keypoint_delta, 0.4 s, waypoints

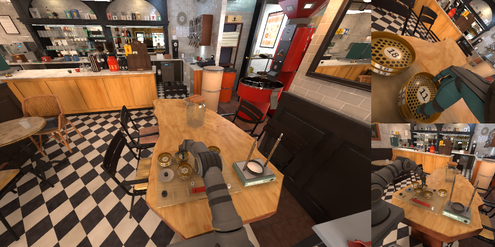R -30 728 662, 0 100 0, -34 0 94, 44, tips 13 1 104, 13 78 105, 5 37 63. Base. Camera 788, 0 56 83, 100 0 0

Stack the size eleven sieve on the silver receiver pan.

R500511499499500506502499497t500500500i500500500m500500499 B500500500
